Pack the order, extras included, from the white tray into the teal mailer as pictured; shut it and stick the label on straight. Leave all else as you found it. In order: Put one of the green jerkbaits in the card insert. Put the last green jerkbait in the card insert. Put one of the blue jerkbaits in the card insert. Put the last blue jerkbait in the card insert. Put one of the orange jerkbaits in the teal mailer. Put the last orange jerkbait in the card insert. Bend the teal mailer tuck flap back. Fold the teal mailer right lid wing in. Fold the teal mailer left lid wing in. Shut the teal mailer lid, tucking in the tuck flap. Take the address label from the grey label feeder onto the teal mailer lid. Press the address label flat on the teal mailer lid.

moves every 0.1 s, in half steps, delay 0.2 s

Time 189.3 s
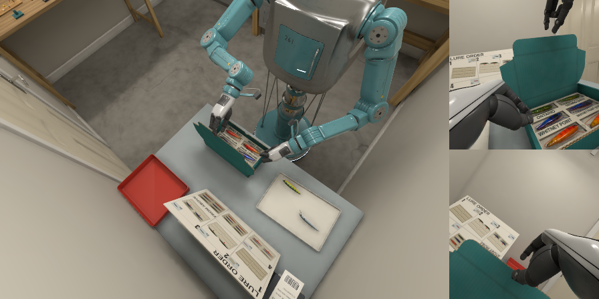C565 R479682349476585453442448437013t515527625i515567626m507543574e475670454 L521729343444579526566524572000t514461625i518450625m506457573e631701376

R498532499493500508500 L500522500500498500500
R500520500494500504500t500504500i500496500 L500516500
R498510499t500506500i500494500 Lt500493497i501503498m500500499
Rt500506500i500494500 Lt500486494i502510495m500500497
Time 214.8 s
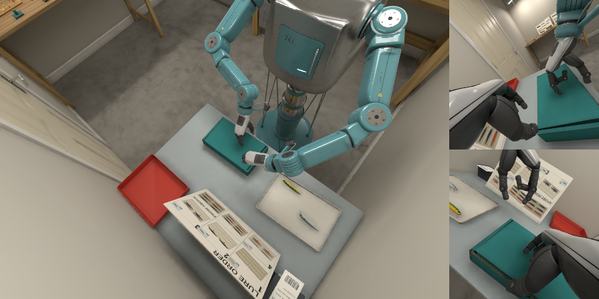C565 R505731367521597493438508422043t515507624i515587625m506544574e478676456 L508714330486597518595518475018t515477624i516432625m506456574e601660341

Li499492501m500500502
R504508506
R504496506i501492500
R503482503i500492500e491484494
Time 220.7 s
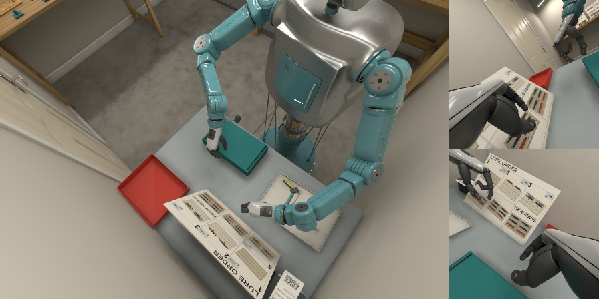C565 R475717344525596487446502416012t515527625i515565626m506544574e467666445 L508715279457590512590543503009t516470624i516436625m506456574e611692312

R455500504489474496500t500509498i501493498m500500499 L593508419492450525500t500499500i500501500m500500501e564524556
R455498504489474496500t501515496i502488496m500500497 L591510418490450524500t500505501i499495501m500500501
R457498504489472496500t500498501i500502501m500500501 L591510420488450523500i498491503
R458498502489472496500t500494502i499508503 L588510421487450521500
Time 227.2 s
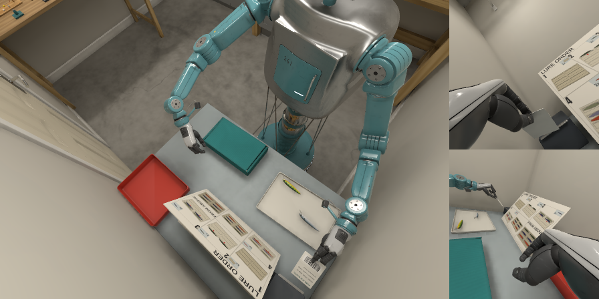C565 R459716353543590488502486401008t516530624i515563625m507544574e468666446 L561709244447561441533579552000t515462624i518452625m506455563e628701352

B467458536
B471464531
B478472524
B486483515
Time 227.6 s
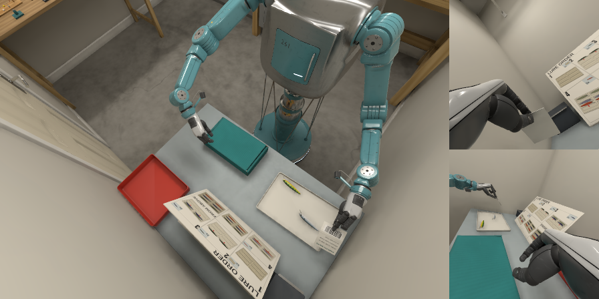C565 R467716365544590493514486402008t516530624i515563625m507544574e465666457 L581709269454561436527579555000t515462624i517452625m506455563e635701382

B495494506
hold
hold
hold
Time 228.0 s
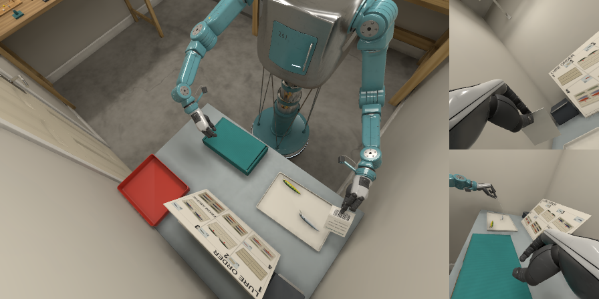C565 R469716369544590495518486403008t516530624i515563625m507544574e464666460 L587709277456561434525579556000t515462624i517452625m506455563e636701389

hold
hold
hold
hold
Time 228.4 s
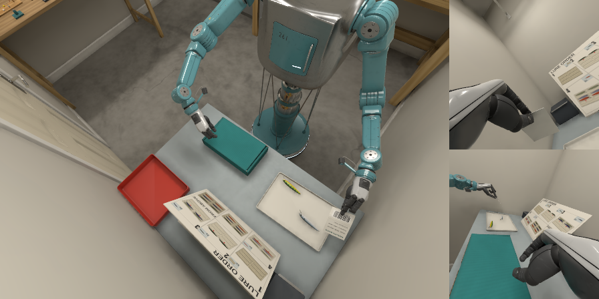C565 R469716368544590495517486403008t516530624i515563625m507544574e464666460 L586709277456561434525579556000t515462624i517452625m506455563e636701389

Le525488493
Le547476485
Le549472481
Le536476485
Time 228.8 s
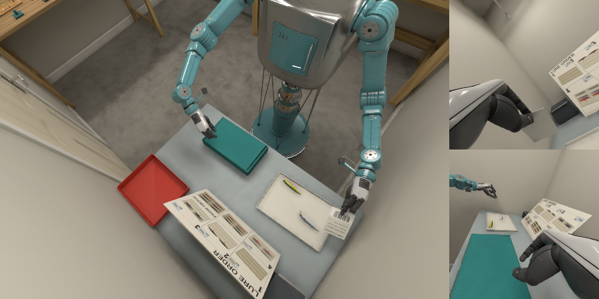C565 R469716368544590495517486403008t516530624i515563625m507544574e464666460 L586709277456561434525579556000t515462624i517452625m506455563e641699388

Le527480487
R500502500 L489498511500502500500
L475498524502504501500
R500504500 L459496542504506501500
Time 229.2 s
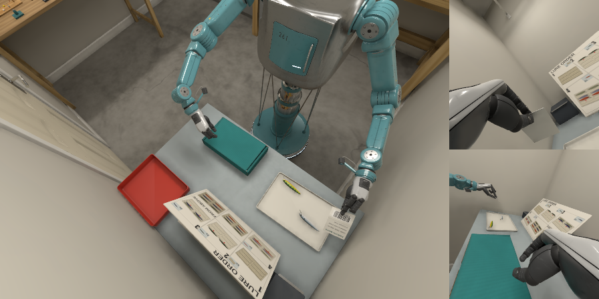C565 R469716368544590495517486403008t516530624i515563625m507544574e464666460 L586709277456561434525579556000t515462624i517452625m506455563e648694385

R500504500 L447498556506506502500
R500504500 L430500571506508500500
R500504500 L419500582508512501500
R500504500 L414498584508512501500
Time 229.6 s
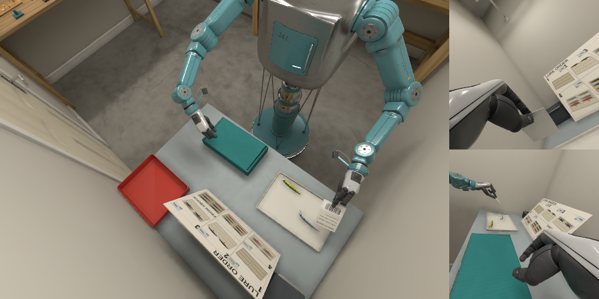C565 R469717368544590495518486403008t516530624i515563625m507544574e464666459 L576709287453562438526577558000t515462624i517452625m506455563e657685380

R501504498 L414496586507510503500
R501504498 L414496586507510503500e475518498
R500504500 L412498585507510503500e465526501
R500504500 L410498584506510502500e456532502
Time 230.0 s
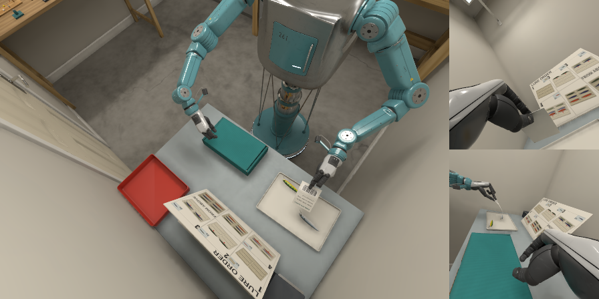C565 R469718368544590495517486403008t516530624i515563625m507544574e465667459 L558709306448565445530574560000t515462624i517452625m506455563e654685378

R500504500 L411498582506510502500e448536505
R499504497 L411498582506508502500e441540513
R498504499 L410498584504506501500
R500504500 L410500584504504501500
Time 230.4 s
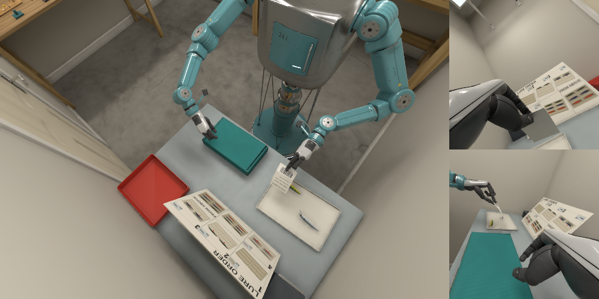C565 R469719368544590495518486403008t516530624i515563625m507544574e465667458 L539709324443567451532572561000t515462624i517452625m506455563e643693379

R500504500 L410498584501504503500
R500504500 L412498585
R500504500500502500500 L414500586499502502500
R500504500 L415502587498500506500
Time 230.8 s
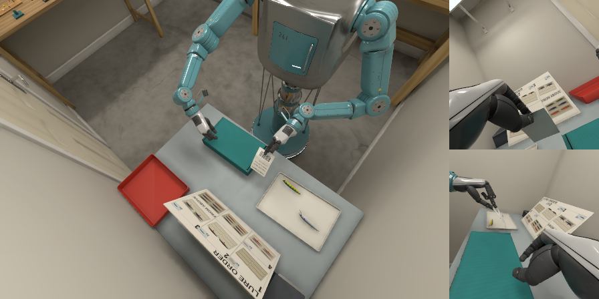C565 R469720368544590495517486403008t516530624i515563625m507544574e466667458 L519708342441566454533572561000t515462624i517452625m506455563e626701385

R500504500 L419504584493498506500
R500504500 L430504573493498508500
R501504498 L444506559493498506500
R501504498 L464514541494498504500
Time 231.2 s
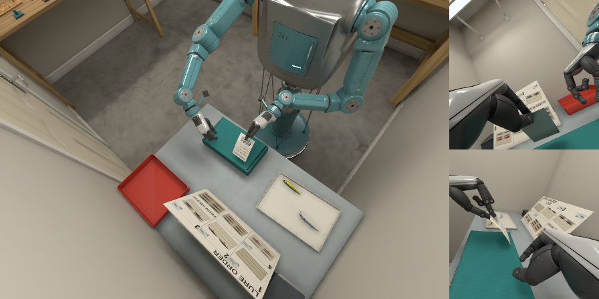C565 R469721368544590495517486402008t516530624i515563625m507544574e466668458 L501709360439563451530575559000t515462624i517452625m506455563e609707397

L478518523497500503500
R500502500 L489514511
hold
L500500500500500500500
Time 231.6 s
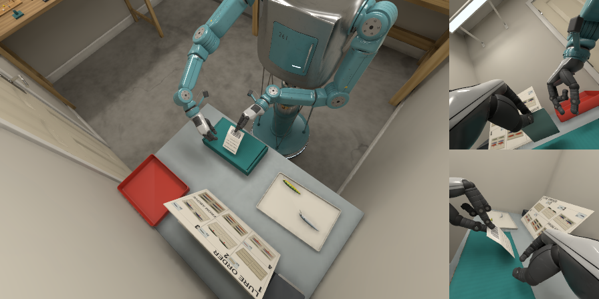C565 R469721367544590495517486402008t516530624i515563625m507544574e466668458 L494712367438559449527578557000t515462624i517452625m506455563e604707401

hold
hold
R501500498 L500506500
R503500497 L502514501
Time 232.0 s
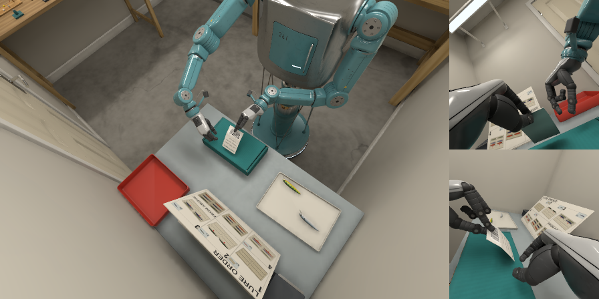C565 R469721367544590495517486402008t516530624i515563625m507544574e466668458 L494712368438559449527578557000t515462624i517452625m506455563e604707401

R504500495 L502520501
R506500496 L502522501
R504500495 L504524506
R503500497 L508524512
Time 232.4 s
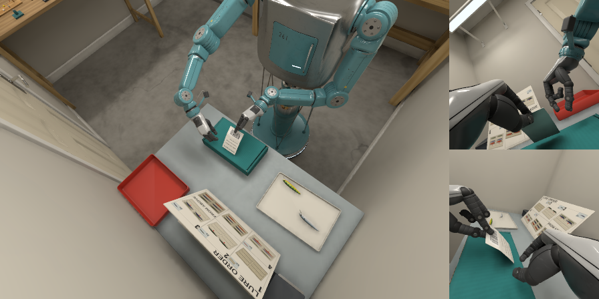C565 R470721367544590495517486402008t516530624i515563625m507544574e467668457 L494715368438559449527578557000t515462624i517452625m506455563e604707402

R503500497 L513524516
R505500498 L515526517
R506500496 L514528514
R504500495 L511528511
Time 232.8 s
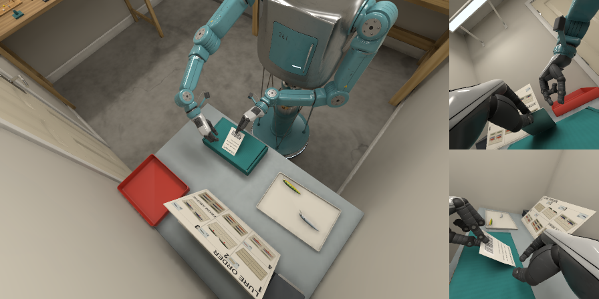C565 R471721366544590495517486402008t516530624i515563625m507544574e467668457 L496720370438559449527578557000t515462624i517452625m506455563e606708404

R504500495 L509528510
L507526509
R503500499 L504516506
R503500499
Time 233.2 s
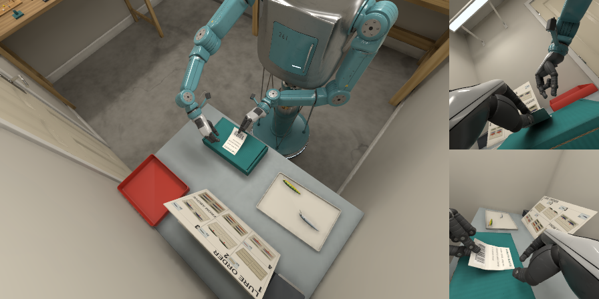C565 R472721365544590495517486402008t516530624i515563625m507544574e468668456 L499726373438559449527578557000t515462624i517452625m506455563e607708405

L500502500
hold
R503500499 Lt504487495
R530510473 Lt505479491i502512494m500500501
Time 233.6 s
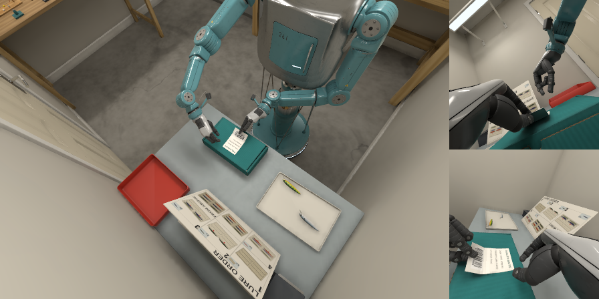C565 R472721365544590495517486402008t516530624i515563625m507544574e468668456 L499728373438559449527578557000t515462624i517452625m506455563e607708405

R564522444 Lt505474488i503518491
R570526438501500503500 Li504518490
R553526455 Lt506472488i504521490
R527524476 Li504523489m500500499
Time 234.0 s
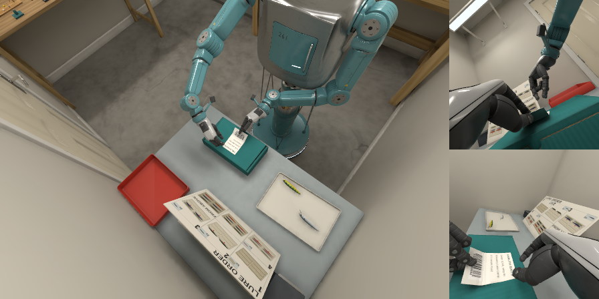C565 R481724358544590495517486402008t516530624i515563625m507544574e476669447 L499728373438559449527578557000t516460623i517451625m506455563e607708405

R508526490 Lt506475489
R500524496 Li505526487
R501522498 L500500500t505479491i504522490
R500514500 Lt502491497i501510497
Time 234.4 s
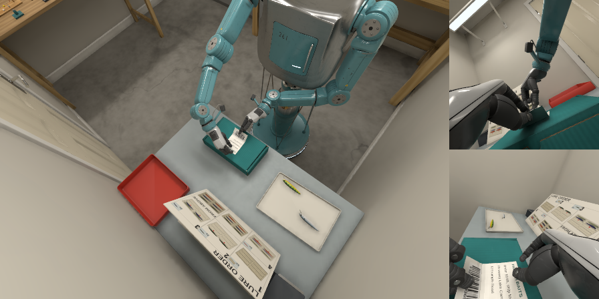C565 R486730353543590495517487402008t516530624i515563625m507544574e484668440 L499728373438559449527578557000t516457623i517449626m506455563e607708405

R499506502 Lt500500499i500499500
R499506502500500500500t499500500 Lt500501499
Lt500501499i500497500
Rt498499500 Lt501501500i500496501
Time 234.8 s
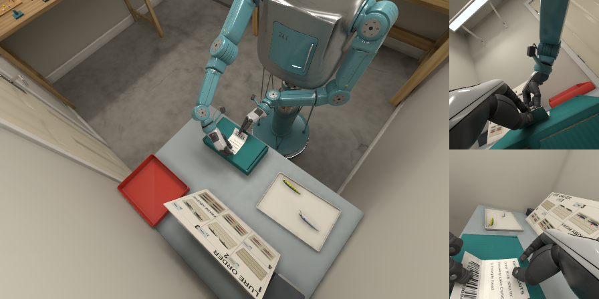C565 R486732353543590495517486402007t516531624i515563625m507544574e486667438 L499728373438559449527578557000t515460624i517449625m506455563e608708405

Lt501503500i499492501m500500501
Rt497499500 Lt501508501i498485500m500501505
Lt501509501m500502507
Lt501509501i499493499m500501509
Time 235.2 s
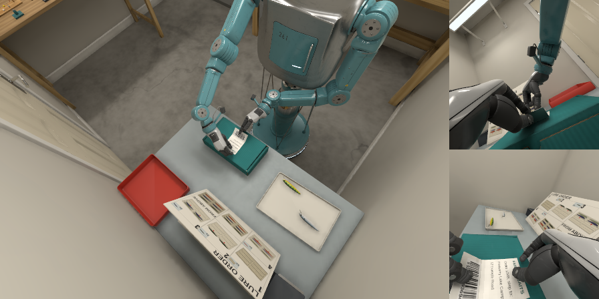C565 R486732353543590495517486402007t517531624i515563625m507544574e486667438 L499728373438559449527578557000t515463623i517447626m506455563e608708405

Rt497499501 Lt502507501i500499500
Rt496499501 Lt502505501i500502500m500499504
hold
Lt503502500m500500502
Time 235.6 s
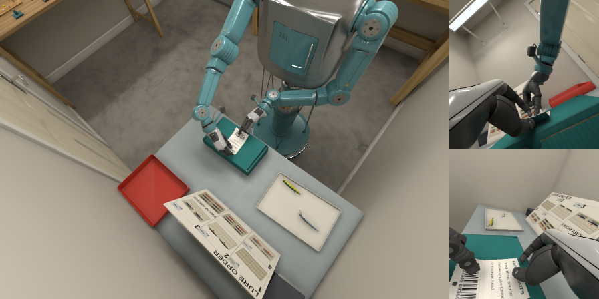C565 R486732353543590495517486402008t516531624i515563625m507544574e486667438 L499727373438559449527578557010t514472624i516437626m506457572e608708405

Lm500500501
Lt503500500
Rt496498500 Lt503499500
Lt503498500
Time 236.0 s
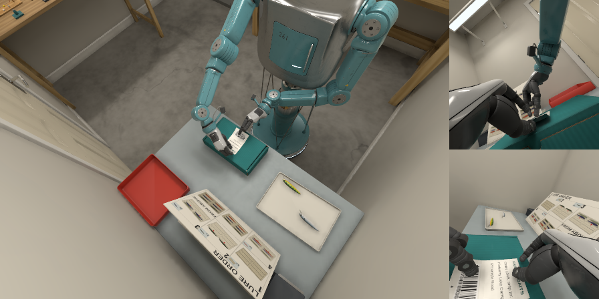C565 R486731353543590495517486402008t516531625i515563625m507544574e486667438 L499728373438559449527578557011t514473624i516439626m506457574e608708405

L505500509t503498500
Rt495498499 L514500519t503498500
L522498526t502498500
L527496530t501498500
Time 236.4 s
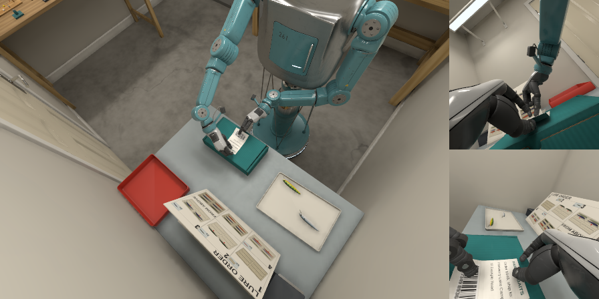C565 R486731353543590495517486402008t516530625i515563625m507544574e486667438 L500728374438559449527578557009t516472624i516439626m506456574e609709406

R502504505 L533492524t499498500
R508504512 L541486521t498500500i500497500
R513504520t499499501 L543480506t498506500i500492500
R521502528 L543472489t499512500i500486500
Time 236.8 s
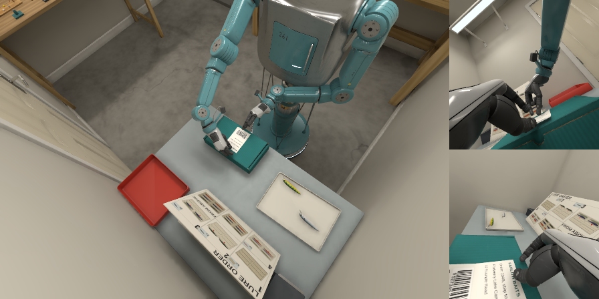C565 R486732353543590495517486402008t512531623i515563625m507544574e483669441 L506726380438559449527578557007t517470624i516439626m506456574e616709409

R526502532t501497501e458520556 L545468473t499517500i499483500
R529502535t502497501e459514554 L550464466t500514500i500486500e551490471
R532502539t502496501 L558456459i500492500e558484463
R534502539t503496501 L565452451
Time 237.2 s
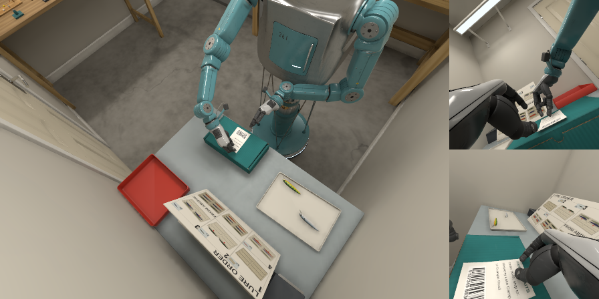C565 R490731358543590495517486402006t512532624i515563625m507544574e474674453 L516720377438560449527577557028t515483625i515423626m506456574e627708405

R532502539 L573446441
R529502535t502496501 L577442436
R524502527t501496501 L553458455
R518502520 L520482482
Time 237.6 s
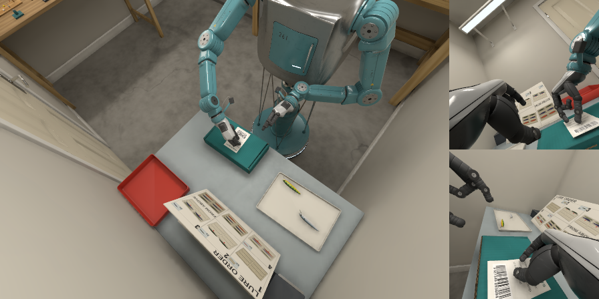C565 R496731366543590494517486402007t515531624i515563625m507544574e469675462 L531709366438560449527577557036t515488625i515418626m506456574e642701396

R511504515t500496501
hold
R502488505
R502466505t500494501i500502500
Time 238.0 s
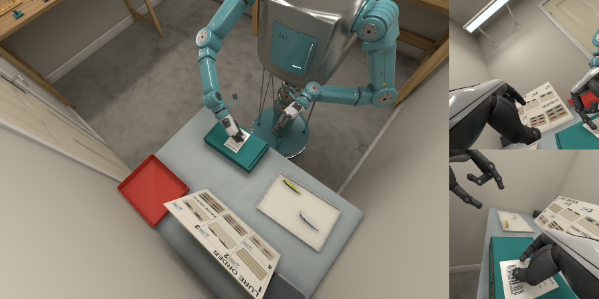C565 R499730369543590494517486402008t516530624i515563625m507544574e467675464 L535705362438559449527578557036t515489625i515418626m506456574e645700394

R493446508t500492500i500508500
R481440516t500489499i500513500
R462436530t500486499i500517500e462462534
R443432544
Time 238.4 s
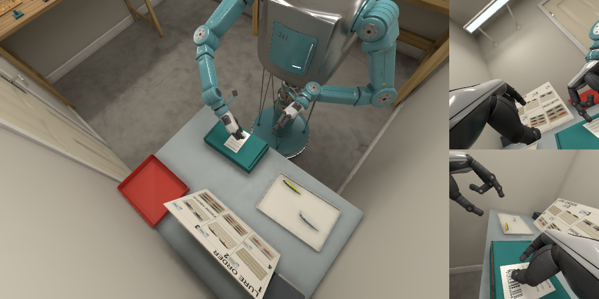C565 R498722370543590495517486402017t515523625i515567625m507544574e463671467 L535705362438559449527578557036t515489625i515418626m506456574e645700394

R424426560 L500500500
R412424568
R434446551
R474478522
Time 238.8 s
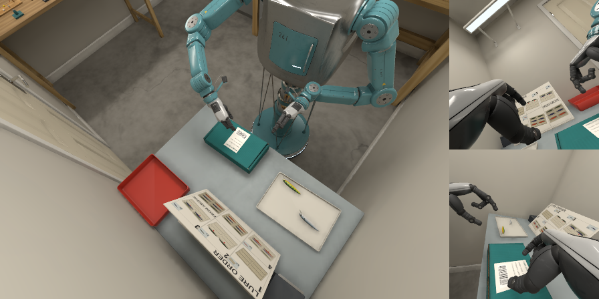C565 R485707381543590494516486402036t515512624i515581625m507544574e454662480 L535705362438559449527578557036t515489625i515418626m506456574e645700394

hold
hold
hold
hold
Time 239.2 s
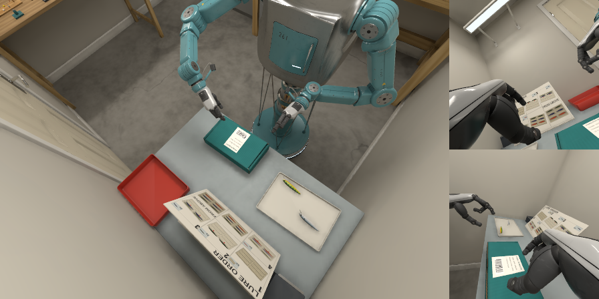C565 R479703385543590495517486402037t515511624i515582625m507544574e453661482 L535705362438559449527578557036t515489625i515418626m506456574e645700394

R503514476492508503500
R507532447484520507500
R511556420479528509500
R512572401477534510500e532538448
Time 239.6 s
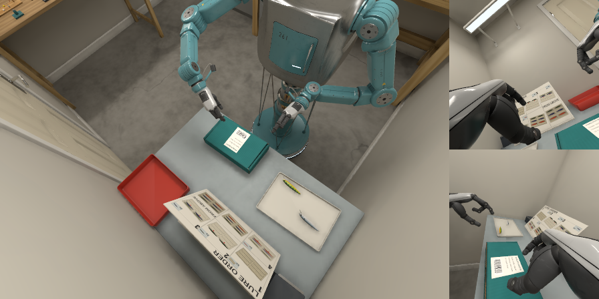C565 R479705381542590490513483402037t515511624i515582625m507544574e455663480 L535705362438559449527578557036t515489625i515418626m506456574e645700394

R516582401476532512500
R516580412478528511500
R511568440484520507500
R504550469
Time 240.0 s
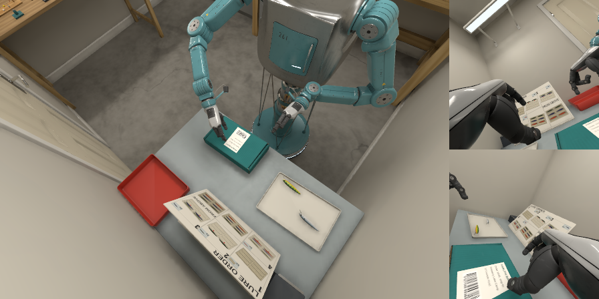C565 R482720361530590468493468405037t515511624i515582625m507544574e463673468 L535705362438559449527578557036t515489625i515418626m506456574e645700394

R498534488497504503500
R495522496
R492514499
R485512500t499500500
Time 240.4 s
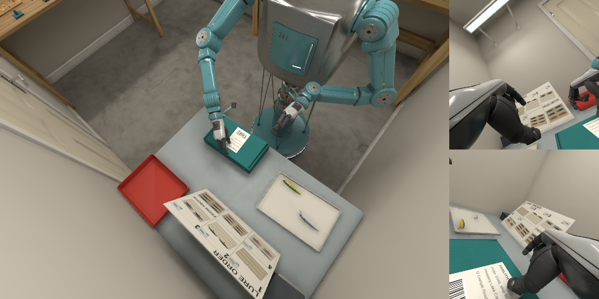C565 R483729354526588461488463408036t516511624i515582625m507544574e468677465 L535705362438559449527578557036t515489625i515418626m506456574e645700394

R478510500t497499500
R476508501
R483508504t495497500
R492504503t494497500e496494500
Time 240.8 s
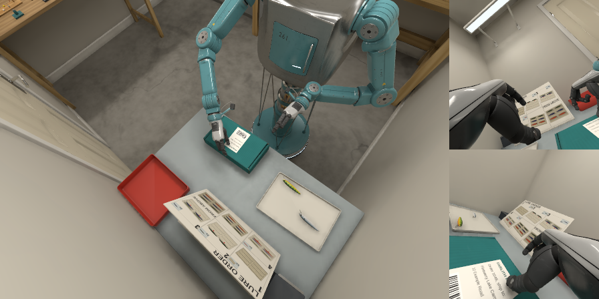C565 R480729354526588461488463408034t519514624i515582625m507544574e467675463 L535705362438559449527578557036t515489625i515418626m506456574e645700394

R497488503t494496500e490488503
R496468505t494495500e484484513
R487438521t499498500
R474416543t502500500
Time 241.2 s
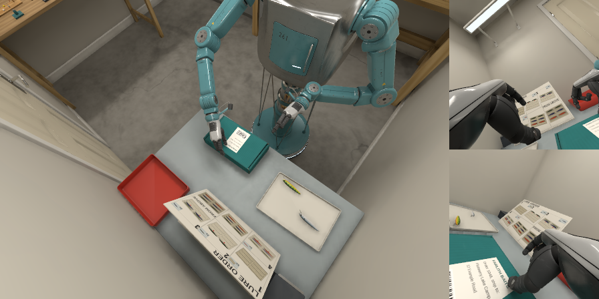C565 R478728355526588461488463408036t513511624i515582625m507544574e465672464 L535705362438559449527578557036t515489625i515418626m506456574e645700394

R460404572
R454406593t502501500
R452418603
R452434602
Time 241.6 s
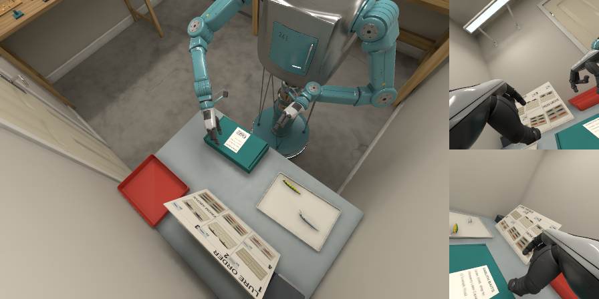C565 R471710366525588460487462408037t514510624i515582625m507544574e455665481 L535705362438559449527578557036t515489625i515418626m506456574e645700394

R459452585
R471468562
R485486533
R494496510
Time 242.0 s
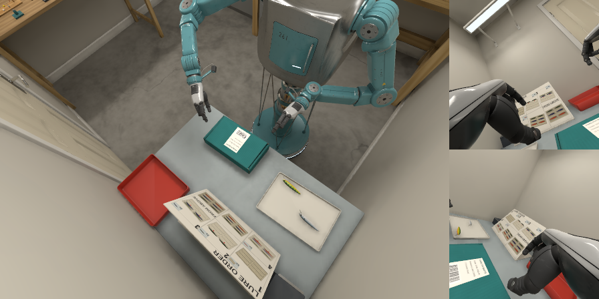C565 R462697385525588460488462408037t515511624i515582625m507544574e451656499 L535705362438559449527578557036t515489625i515418626m506456574e645700394

hold
R500500500
Re498492499
hold
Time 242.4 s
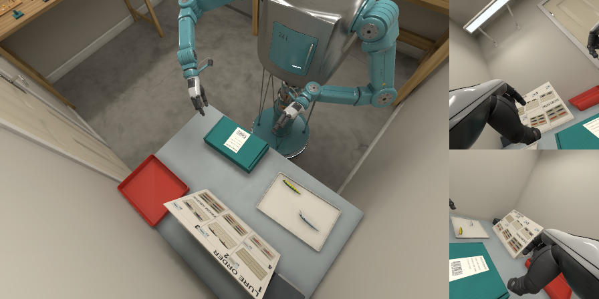C565 R461696388526588461488463408037t515511624i515582625m507544574e451656501 L535705362438559449527578557036t515489625i515418626m506456574e645700394

hold
hold
hold
hold
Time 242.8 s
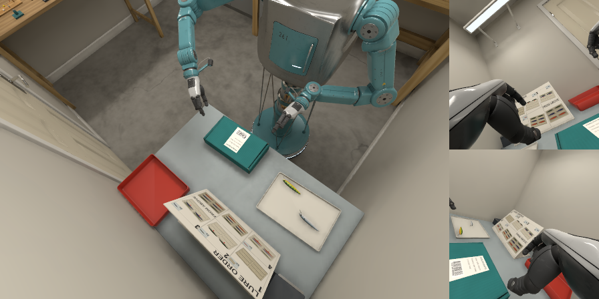C565 R461696388526588461488463408037t515511624i515582625m507544574e450655501 L535705362438559449527578557036t515489625i515418626m506456574e645700394

hold
hold
hold
hold
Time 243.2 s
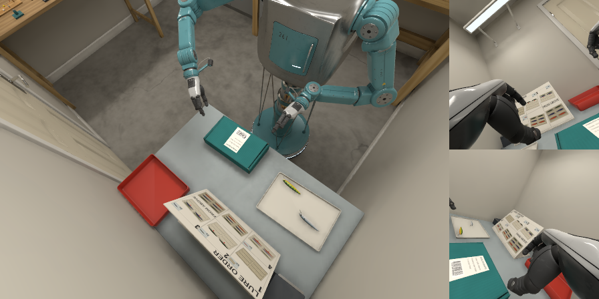C565 R461696388526588461488463408037t515511624i515582625m507544574e450655501 L535705362438559449527578557036t515489625i515418626m506456574e645700394

hold
hold
hold
hold
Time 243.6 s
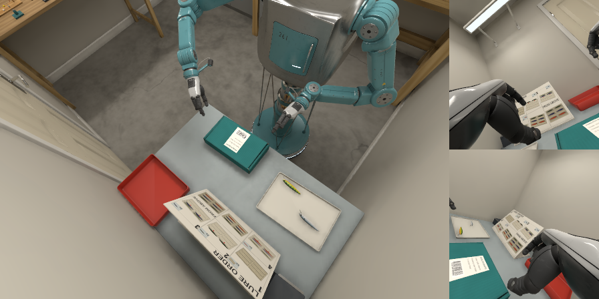C565 R461696388526588461488463408037t515511624i515582625m507544574e450655501 L535705362438559449527578557036t515489625i515418626m506456574e645700394

done
